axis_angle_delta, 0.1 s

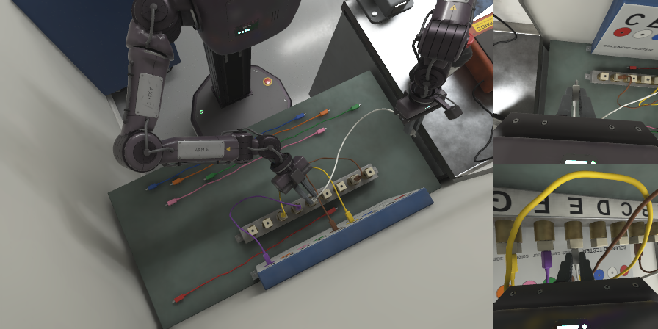R 569 -35 106, 87 29 -40, -32 95 1, 12. L 524 270 232, 37 0 -93, 0 -100 0, 12. Base. Camera 602 -259 1143, -19 9 -98, 44 90 0

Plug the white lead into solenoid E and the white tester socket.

right position: -0.1 -0.1 -1.0; rotation: -0.35 0.92 0.16 1.7; gripper: 0.0
left position: 0.3 0.0 -0.2; rotation: 0.83 0.02 0.55 0.2; gripper: 0.0
base: 0.0 0.0 0.0
